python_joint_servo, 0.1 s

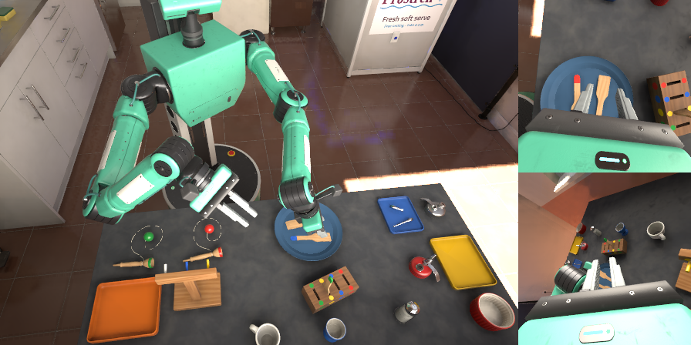R joints 71 44 -31 100 -116 81 51, 716 -288 299, 76 34 -55, 2 -86 -51, 19. L joints 89 -18 -76 28 -131 99 94, 783 -61 79, 28 37 -88, 80 -60 0, 42. Torso joints 474. Camera 992 -497 896, -47 41 -78, 64 76 1
right.servo_j([1.231, 0.775, -0.539, 1.743, -2.030, 1.418, 0.888])
right.gripper.move(0.019)
left.servo_j([1.558, -0.306, -1.335, 0.493, -2.278, 1.721, 1.649])
left.gripper.move(0.042)
torso.move(0.474)

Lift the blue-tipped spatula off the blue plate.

right.servo_j([1.230, 0.776, -0.539, 1.745, -2.030, 1.418, 0.889])
left.servo_j([1.519, -0.303, -1.353, 0.473, -2.289, 1.674, 1.647])
